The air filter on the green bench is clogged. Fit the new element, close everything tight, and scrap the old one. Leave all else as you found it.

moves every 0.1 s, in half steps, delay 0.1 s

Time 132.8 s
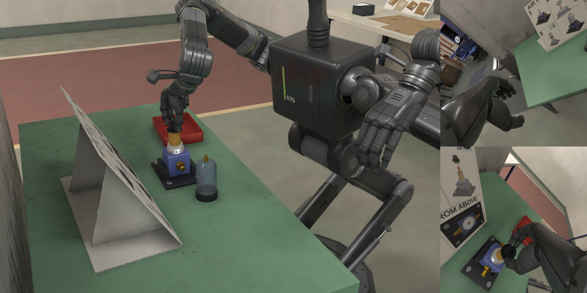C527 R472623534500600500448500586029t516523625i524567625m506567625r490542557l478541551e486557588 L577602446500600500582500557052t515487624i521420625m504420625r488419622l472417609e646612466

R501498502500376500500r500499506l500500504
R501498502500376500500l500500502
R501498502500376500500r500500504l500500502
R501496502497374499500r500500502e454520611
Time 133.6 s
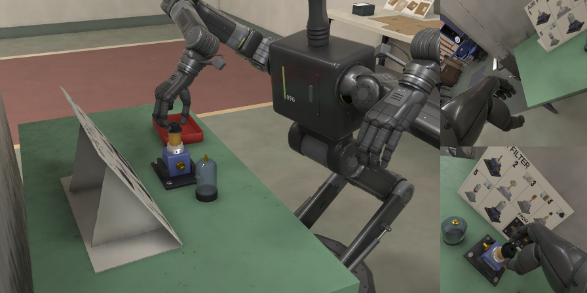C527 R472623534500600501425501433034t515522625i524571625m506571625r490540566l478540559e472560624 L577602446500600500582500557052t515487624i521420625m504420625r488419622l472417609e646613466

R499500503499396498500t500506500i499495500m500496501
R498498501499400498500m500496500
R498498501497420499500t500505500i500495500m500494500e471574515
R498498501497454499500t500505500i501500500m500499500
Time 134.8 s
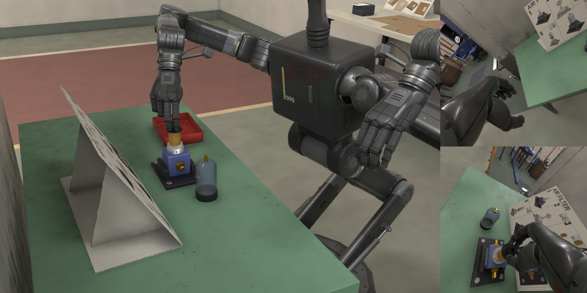C527 R472623534500600500491500400019t515531624i523564625m505564625r491540561l480539555e464577636 L577602446500600500582500557052t515487624i521420625m504420625r488419622l472417609e646613466

R500498504500600500500t502519493i499491497m500491496l500500498
R501498502500604500500t502517494i498492497m500492497r500501498l500501498
R501498502500612500500t502516495e531436422
R499498503500618500500i498492498r499501498
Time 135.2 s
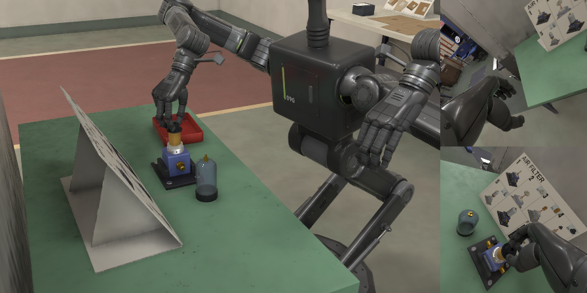C527 R472623534500600500440500420019t515531624i524565625m505564625r491540558l479539553e467568631 L577602446500600500582500557052t515487624i521420625m504420625r488419622l472417609e646613466

R499498503500622500500i498491498r499501499l500501499
R499498503500624500500t501518494e546460389
R497498503500624500500
R498498505500624500500t501518494r500501499l500501499
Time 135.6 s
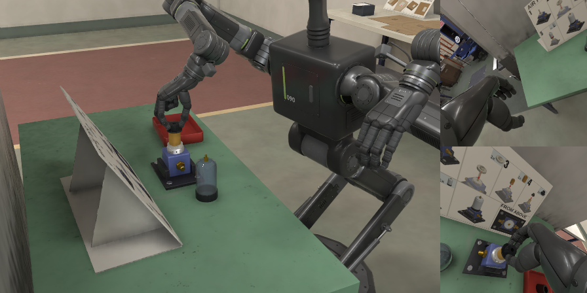C527 R472623533500600500400500496019t516530624i524564625m505563625r490541557l479541552e474558612 L577602446500600500582500557052t515487624i521420625m504420625r488419622l472417609e646613466

R498498505502624499500
R498498505502624499500t501517495i499493498m501494498r500502499
R500498504502606499500
R500498506500576500500e517516453
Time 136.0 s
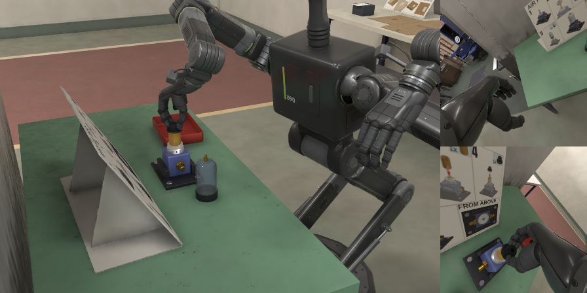C527 R472623533500600500429500570019t513529624i524563625m506564625r490542556l478541551e481558594 L577602446500600500582500557052t515487624i521420625m504420625r488419622l472417609e646612466

R500498506500552500500t505516495i499495498
R500498506500544500500m499495498
R498498505499542498500t507515496
R497500503499542498500m499497499
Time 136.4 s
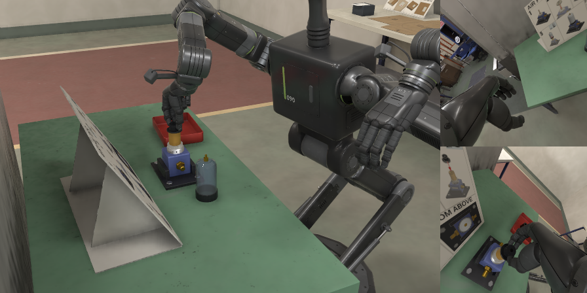C527 R473623534499600501458499591019t511529624i524564625m506562624r490543556l478542551e484561587 L577602446500600500582500557052t515487624i521420625m504420625r488419622l472417609e646612466

R497498503497532499500t508517495
R497498503498518501500
hold
Rt510516495i498493498
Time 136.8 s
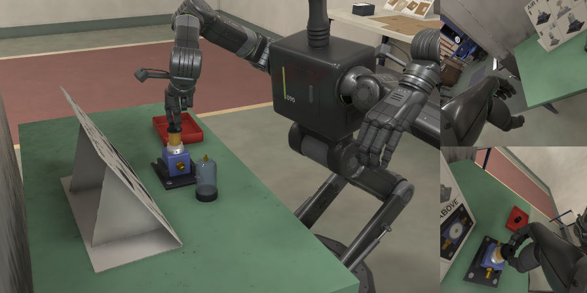C527 R473623533499600501475499597018t511530624i524564625m506562624r490543556l478542551e484563585 L577602446500600500582500557052t515487624i521420625m504420625r488419622l472417609e646612466

hold
Rt508511497i499495499m500498499
Rt502503500i500498500m500499500
R496496506t500499500i501500500m500501500
Rt500499500i500502500m500502500
R497492503t501499500i500503500m500503500e506492500
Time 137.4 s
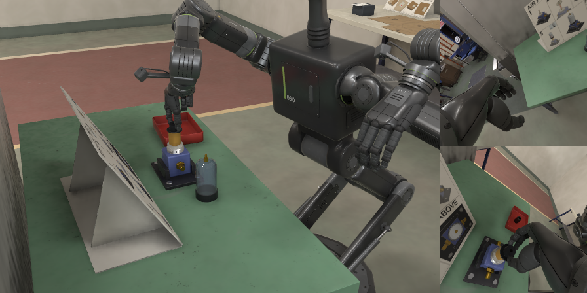C527 R473623534499600501475499597021t510527624i524564625m506562625r490543556l478542551e484563585 L577602446500600500582500557052t515487624i521420625m504420625r488419622l472417609e646612466

R499474503t501499500i500504500m500503500e520476497
R502454499499496498500t502495500i500507500m500507500r500499502l500499501e532464494
R513450484499474498500t504488499i500512500m500512500r500498504l500499504e533468492
R525464469500450500500t504484500i500516501m500517501r500497505l501498504e521486488
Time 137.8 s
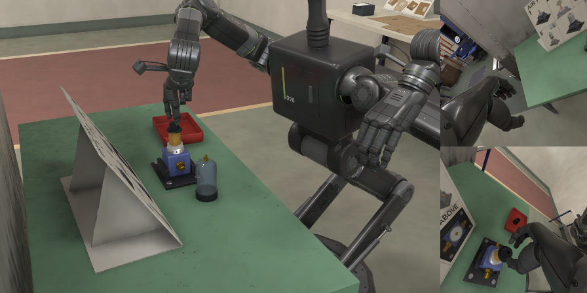C527 R472617533500600500474500597030t511524624i524570625m506568624r490542557l478541551e487559585 L577602446500600500582500557052t515487624i521420625m504420625r488419622l472417609e646613466

R533484458500432500500t503483500i500518500m501519500r500499506l501499505e504506488
R536496453500422500500t501486500i500514500m501515500l500500502e491520488
R537502450500418500500i500507499r500500504l500500502e491520493
R536506453498418501500i500502500l500500502e497508497
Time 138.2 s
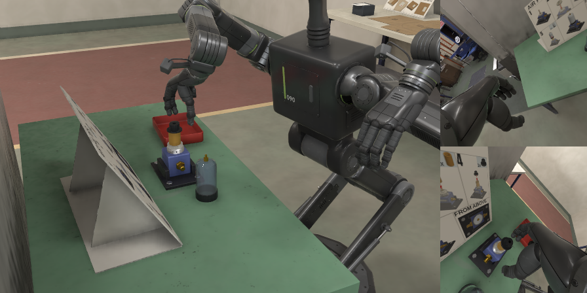C527 R479615525500600501434499575070t514505624i524590625m506589625r490541563l478540556e489559583 L577602446500600500582500557052t515487624i521420625m504420625r488419622l472417609e646612466

R536508454498418501500t501499500r500500502e501498502
R536512454498416501500l500500502e507486506
R535516455499416498500r500500501e501490508
R533520456499418498500
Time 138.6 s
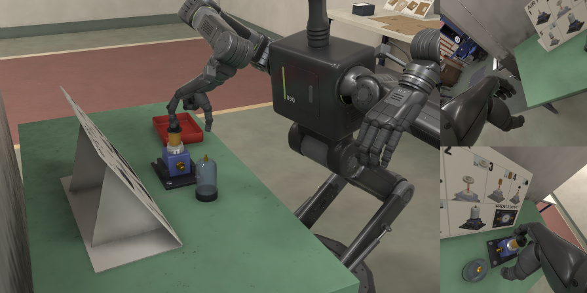C527 R485617515499600501404499529074t515502624i524591625m507591625r490541566l478540559e488559583 L577602446500600500582500557052t515487624i521420625m504420625r488419622l472417609e646612466

R533522456499418498500e479518508
R531524458498418501500e474524510
R526526467498422501500e469528514
R519526478497434499500e472522517
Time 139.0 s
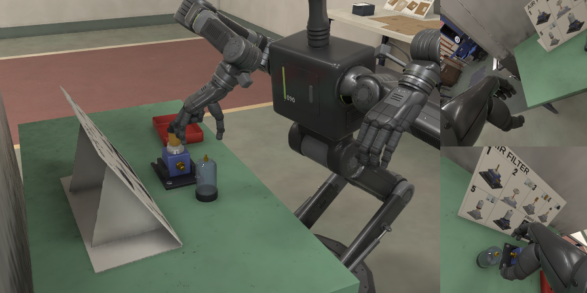C527 R492622506499600501403500474074t515502624i524591625m507591625r490540566l478540559e485561585 L577602446500600500582500557052t515487624i521420625m504420625r488419622l472417609e646612466

R511518489497460499500e479518512
Re493508503
hold
hold
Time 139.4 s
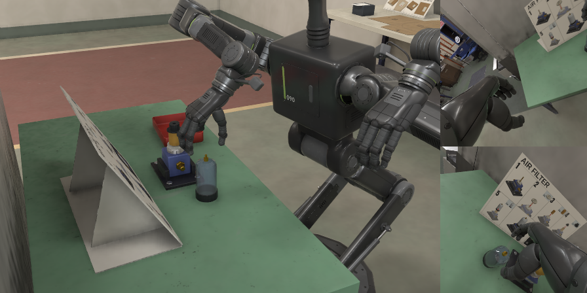C527 R494625504499600500412499452074t515502624i524591625m507591625r490540566l478540559e481564587 L577602446500600500582500557052t515487624i521420625m504420625r488419622l472417609e646612466

hold
R499502503
R499518503
R501538502t500505500i499497500m500497500
R501556502t500506500i499495500m500495500
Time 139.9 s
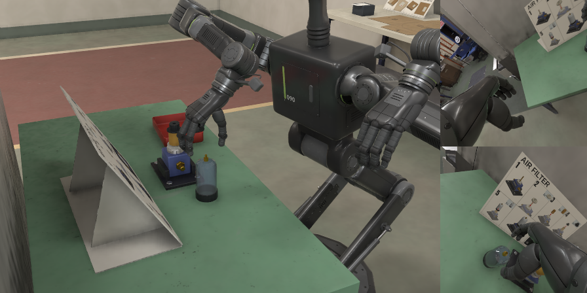C527 R493626504500600500412500452074t515502624i524591625m507591625r490540566l478540559e481565587 L577602446500600500582500557052t515487624i521420625m504420625r488419622l472417609e646612466

R501562502t500508500i500493500m500492500
R501560502t500511500i500489500m500489500
R501548502t500505500i500498500m500498500l501500500
R501528502500500500500t500515499i499494500m500494500r500500498l501500499
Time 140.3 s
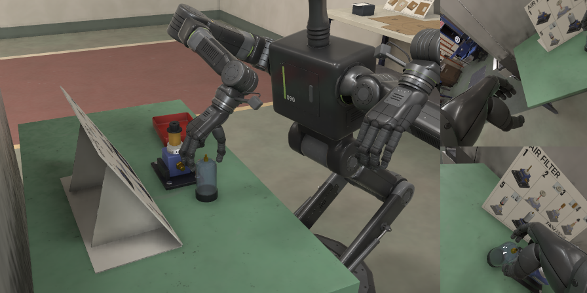C527 R494637504500600500412500452057t515511624i524583625m507583625r490540566l478540559e480570585 L577602446500600500582500557052t515487624i521420625m504420625r488419622l472417609e646612466

Rt501526496i499489499m499489498r500500497l501500497
Rt502532492i499483497m499484496
Rt502529493i499485498r500500497
Rt502528493i499485498r500500497l500500498
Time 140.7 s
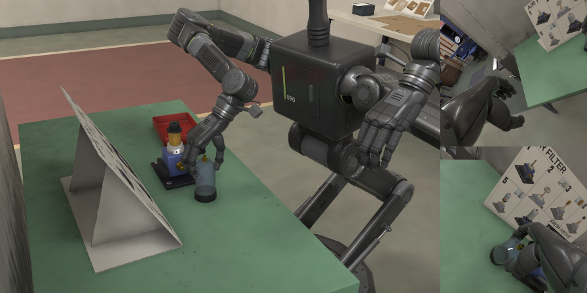C527 R494641503500600500412500452047t515518624i523580625m506580625r490540563l479540556e479572584 L577602446500600500582500557052t515487624i521420625m504420625r488419622l472417609e646612466

Rt502525494i499487498m500486497l500500498
Rt501519496i499489499m500489498r500500497l500501498
Rt501516497i499491499m500491499l501501498
R500496504500498500500t501514498i499492499m500492499r500501497l500501498
R500476504500490500500t501513498i499493499l500501498
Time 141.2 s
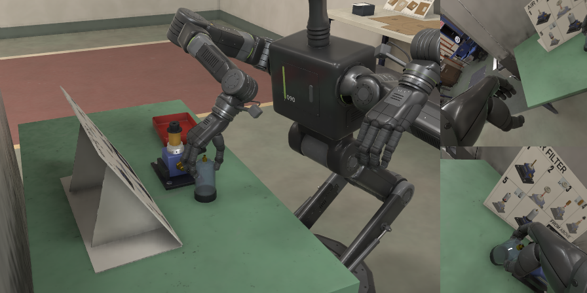C527 R494641503500600500412500452048t515517624i524580625m506580625r490540560l479540554e479572584 L577602446500600500582500557052t515487624i521420625m504420625r488419622l472417609e646612466

R500452504500480500500m500493499r500501498
R498416505498466501500t500513498i500494499l500501498
R497396510500454500500r499501499 L501496504
R487386522500448500500r499501499
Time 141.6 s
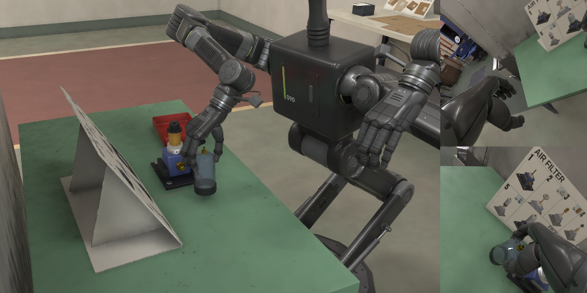C527 R493636504500600500417500445048t515517624i523579625m506580625r490541557l478541552e478569588 L577602446500600500582500557052t515487624i521420625m504420625r488419622l472417609e646612466

R477390536500448500500
R465398549499448498500
R458406560499448498500
R451416569500448500500
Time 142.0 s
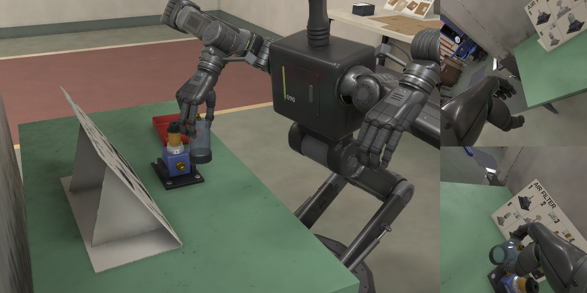C527 R489613509500600500443500418048t515517624i524580625m506580625r490542556l478542551e473565604 L577602446500600500582500557052t515487624i521420625m504420625r488419622l472417609e646612466

R449430576500448500500
R441450584500448500500
R438474587500450500500e474544586
R450500572500456500500e481542569
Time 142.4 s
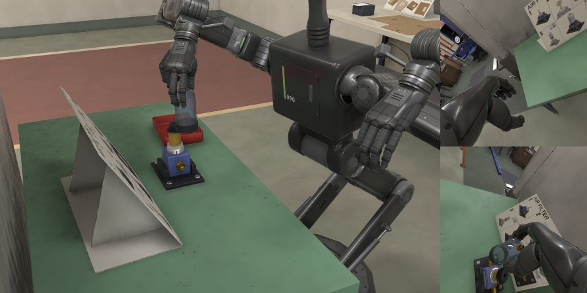C527 R480599523500600500474500404048t515517624i524579625m506580625r490542556l478542551e467569621 L577602446500600500582500557052t515487624i521420625m504420625r488419622l472417609e646613466

R469516548500466500500
R488516524500480500500
hold
hold
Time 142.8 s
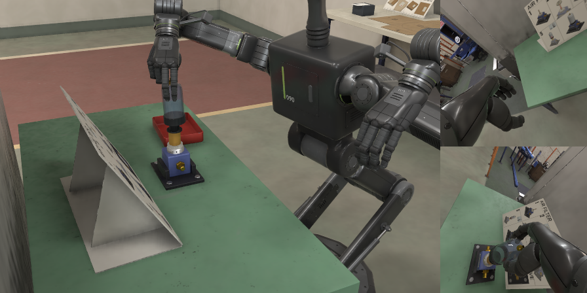C527 R472601533500600500497500400048t515517624i524579625m506580625r490542556l478542551e464576632 L577602446500600500582500557052t515487624i521420625m504420625r488419622l472417609e646613466

hold
R499498503
hold
hold
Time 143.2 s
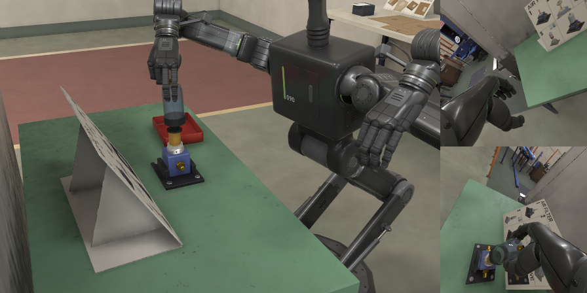C527 R472601533500600500497500400048t515517624i524579625m506580625r490542556l478542551e464576632 L577602446500600500582500557052t515487624i521420625m504420625r488419622l472417609e646613466

hold
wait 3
R500510504
R496526508
R496542508
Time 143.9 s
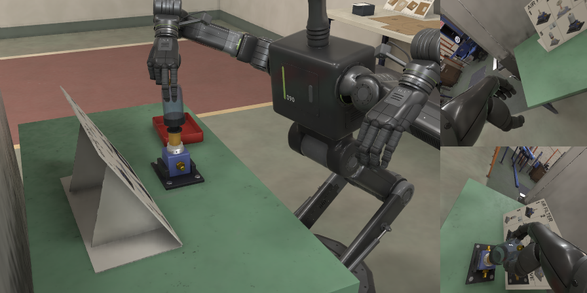C527 R472602533500600500497500400048t515517624i524579625m506580625r490542556l478542551e464576632 L577602446500600500582500557052t515487624i521420625m504420625r488419622l472417609e646613466

R498550507
R501554504
R501552502
R501538502
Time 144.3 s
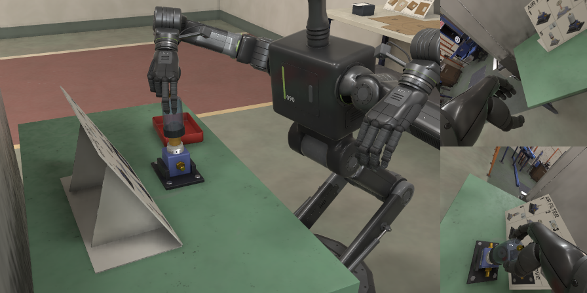C527 R472611534500600500497500400048t515517624i524579625m506580625r490542556l478542551e462581634 L577602446500600500582500557052t515487624i521420625m504420625r488419622l472417609e646613466

R501526504t501514498i498493500m501492498r500501499
R500520504
R500518504e500502500
R501518502e501498502
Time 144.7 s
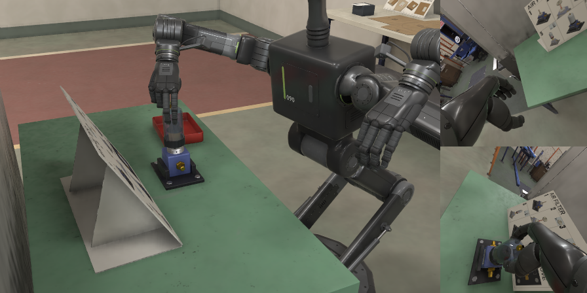C527 R472618534500600500497500400048t515516624i523579626m507580625r490543556l478542550e462584635 L577602446500600500582500557052t515487624i521420625m504420625r488419622l472417609e646613466

R501516502e499504498
Re498508501
hold
hold
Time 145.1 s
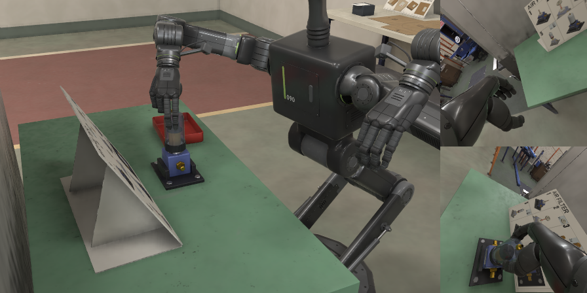C527 R472621534500600500498500400048t517517624i523580626m507579625r490543556l478542550e461585635 L577602446500600500582500557052t515487624i521420625m504420625r488419622l472417609e646613466

Rt499515498
hold
R497502503500522500500i499492499
R497502503500558500500t498515497
R497502503502590499500
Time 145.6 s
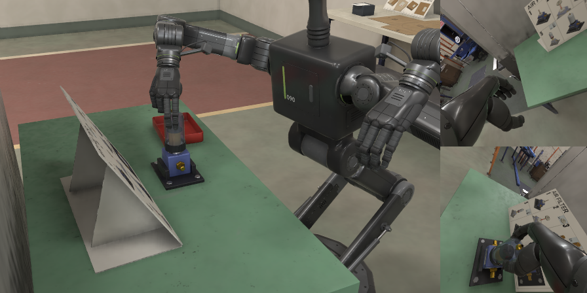C527 R472621534500600500494500400048t517517624i523580626m507580625r490543556l478542550e462585635 L577602446500600500582500557052t515487624i521420625m504420625r488419622l472417609e646613466

R497502503500606500500e516442462
R497502503501612502500
R497502503501618502500
R497502503503624501500t499517497i499492499
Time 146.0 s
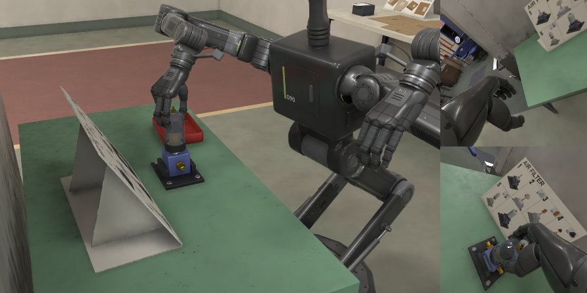C527 R472621534500600500436500423048t516516624i523579626m507580625r490543556l478542550e464575629 L577602446500600500582500557052t515487624i521420625m504420625r488419622l472417609e646613466

R497502503500626500500e535454389
R497502503503626501500e546452389
R497502503503626501500t500517497e564440391
R498502505503626501500e569448398
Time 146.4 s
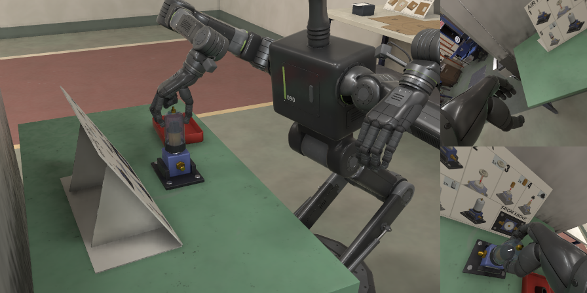C527 R472621533501600499400501493048t515516624i523579625m507579625r490543556l478542550e470566610 L577602446500600500582500557052t515487624i521420625m504420625r488419622l472417609e646612466

R498502505503628501500e568462407
R498502505502628499500e553490414
R500502506502626499500e547502421
R500502506500626500500t501514498i499495499m499494499
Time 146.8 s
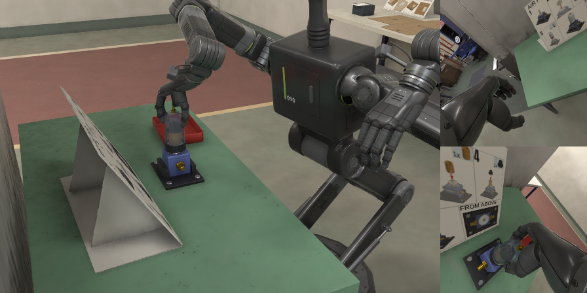C527 R472621533500600500427500569048t514516624i523578625m507579625r490543556l478542550e482558593 L577602446500600500582500557052t515487624i521420625m504420625r488419622l472417609e646612466

R502502506502626499500t501506500i500498500m500498500e529520440
R502502506502620499500t501500500i500501500m500501500e531512450
R503498503502586499500t500499500i500502500m501502500e529502464
R503496503500538500500t500499500i500503500m500503500
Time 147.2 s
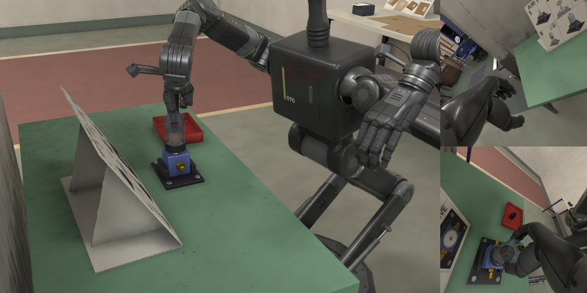C527 R472621533500600500501500600050t514514624i524578625m507579625r490543556l478542550e488561582 L577602446500600500582500557052t515487624i521420625m504420625r488419622l472417609e646612466

R503496503500472500500t501499500i500503500m500503500e498498505
R501498504500416500500t501495500i500505500m500505500r500500501l500500501e483496523
R501498502500382500500t501495500r500499504l500498504
R501496502500376500500m499502500l501497504
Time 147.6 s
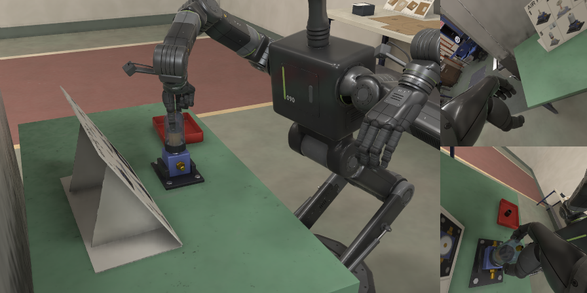C527 R472621534500600500494500600056t515511624i524582625m507583625r490543556l478542551e488560582 L577602446500600500582500557052t515487624i521420625m504420625r488419622l472417609e646612466

R501496502500376500500t500499500r500498506l500499504
R501498502500376500500r500500504l500500502
R501498502500376500500r500500504l500500502
R501498504500374500500r500500502
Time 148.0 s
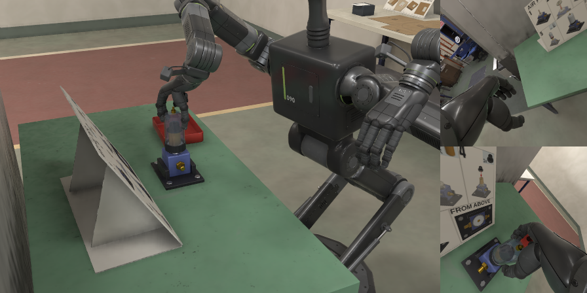C527 R472621533500600501422500563062t515508624i523585625m506585625r490541562l478540555e485555593 L577602446500600500582500557052t515487624i521420625m504420625r488419622l472417609e646612466

R501496504499374498500r500500502l500500502
R501498504499374498500t500503500i500497500m500498500r500499502l501499503
R499498503497376499500t500506500i500494500m500495500
R499500503498382501500e455546604
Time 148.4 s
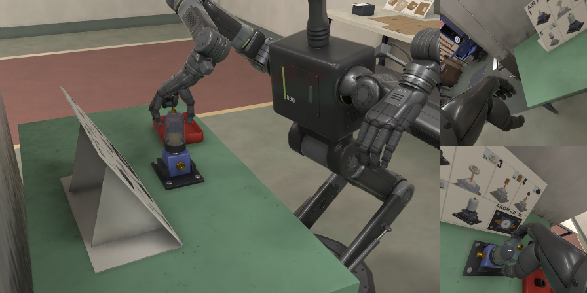C527 R472621533500600501401500483061t515508624i523584625m506585625r490541565l478539558e477555612 L577602446500600500582500557052t515487624i521420625m504420625r488419622l472417609e646612466

R499498503498416501500t500505500i500495500m500496500l500500501
Rt500504500i500499500m500496500
R501498502499492498500i500498500m500499500
Rt501515498i500492499m500494499r500500498l500501498
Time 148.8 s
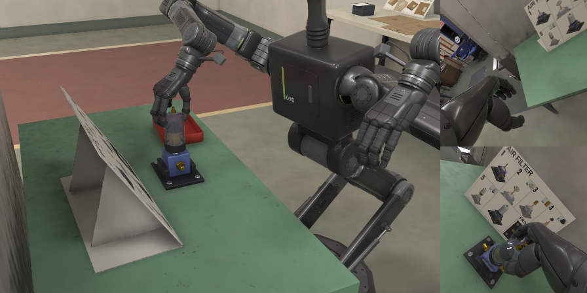C527 R472621533499600500426500433051t515514624i524580625m506580625r490540566l479539560e470562627 L577602446500600500582500557052t515487624i521420625m504420625r488419622l472417609e646613466

Rt502527494i499486498m500488497r500500497l501500497
R501498504500520500500t502529494i499485498m500487497l501501497
R501498502500564500500t502527494m500486497r500500497l501501497
R501498502500604500500t502523495i498486498m500488497r500500497e539454409
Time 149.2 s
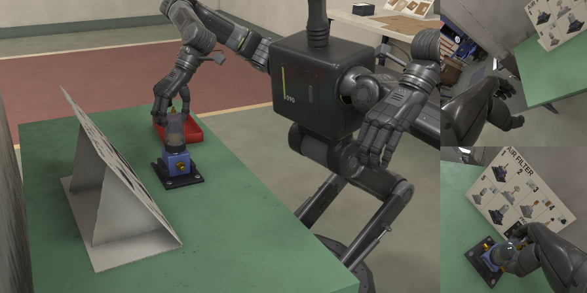C527 R472621533500600500424500435047t515516624i524579625m506579625r490540563l479539557e471561626 L577602446500600500582500557052t515487624i521420625m504420625r488419622l472417609e646613466

R501500502500624500500t502520496i498489498m500490498l500500498
R499500503500626500500t502516498i499491499m500492499r500500497l500500498
R499500503500626500500t502514498i499492499m500493499l500500498e545490392
R500500504502626499500t502513498i499493499r500501497l500501498
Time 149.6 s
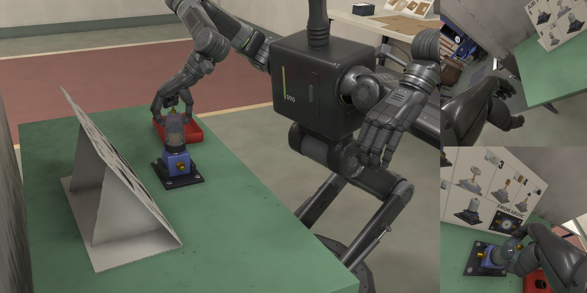C527 R472621533500600500400500502047t514516624i524578625m506579625r490540560l479540554e478555608 L577602446500600500582500557052t515487624i521420625m504420625r488419622l472417609e646613466

R501500504502626499500t503512498m500494499l500501498
R501500504502626499500r500501498
R501498504500624500500r500501499l500501499e520534428
R501500504500626500500t500507500i499496500m500497500e521530437
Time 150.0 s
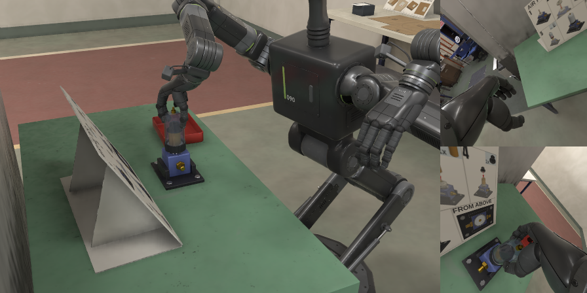C527 R472621533500600500435500576048t516515624i524578625m507578625r490541557l478541552e484557591 L577602446500600500582500557052t515487624i521420625m504420625r488419622l472417609e646612466

R501500504500626500500t499501500i500499500m500499500r500500501l500500501e529516446
R501498502500606500500t499499500i500501500m500501500e530506459
R501498502500564500500t500499500i500502500m500502500
R501498504500504500500t500498500i500503500m500503500
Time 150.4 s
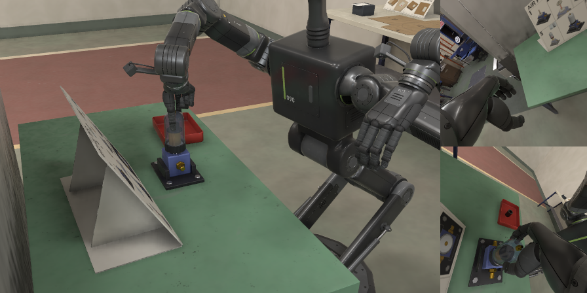C527 R472621533500600500501500600050t515514624i524578625m507578625r490541557l478541552e489561581 L577602446500600500582500557052t515487624i521420625m504420625r488419622l472417609e646612466

R500500504500440500500t501498500i500503500m500503500e485500518
R500498504500396500500t500495500i500505500m500505500r500500502l500500502
R499498503498376501500t500496500r500500504
R501496502498372501500r500499503l501498503
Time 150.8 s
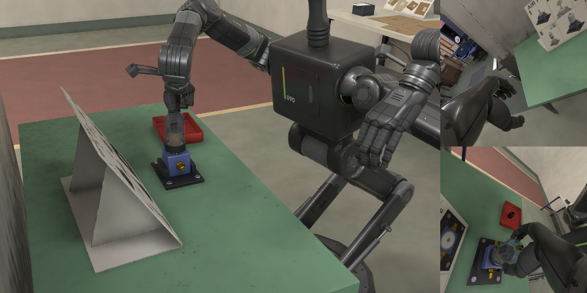C527 R472622533500600500485500599057t515511624i524583625m507583625r490541558l478541553e488560583 L577602446500600500582500557052t515487624i521420625m504420625r488419622l472417609e646613466

R501496502500374500500t500499500r500500502l500499503
R501498504500374500500r500500502l500500503
R500498504500376500500r500500502l500500503e459494586
R501498504500376500500
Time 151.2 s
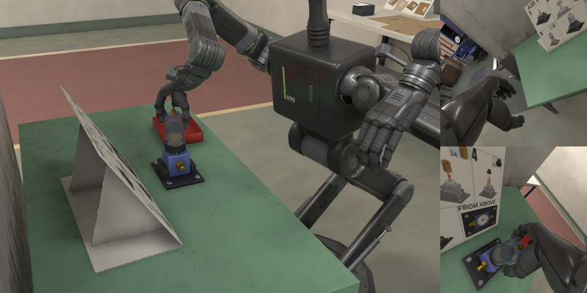C527 R472621533500600500416500554062t515508624i524585625m507585625r490541562l478540557e485554595 L577602446500600500582500557052t515487624i521420625m504420625r488419622l472417609e646612466

R501498502500374500500r500500502
R501498502500374500500
R501498502499374498500r500500502l501499501e454540611
R500498504497378499500t500505500i499495500m500495500
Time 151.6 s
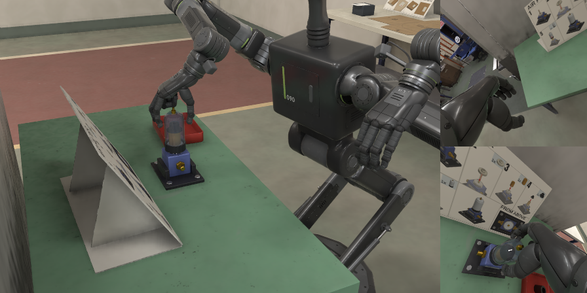C527 R472621533500600501403500474062t515508624i524585625m507585625r490541564l478540559e475556615 L577602446500600500582500557052t515487624i521420625m504420625r488419622l472417609e646612466

R500498504497382499500
R499498503498398501500t500505500i500495500m500495500
R496498501498434501500t500504500i500495500m499500500
Rt500504500i501500500
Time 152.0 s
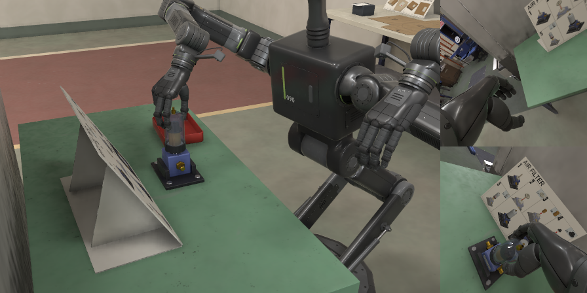C527 R473621533499600500449500414054t515512624i523581625m507581625r490540566l479539560e468567632 L577602446500600500582500557052t515487624i521420625m504420625r488419622l472417609e646613466

Rt500504500i500501500m500501500
Rt500507499i500496499m500495499
Rt501520497i499489499m500489498r500500498l500500498
Rt503531493i498484498m500484497r500500497l500500497
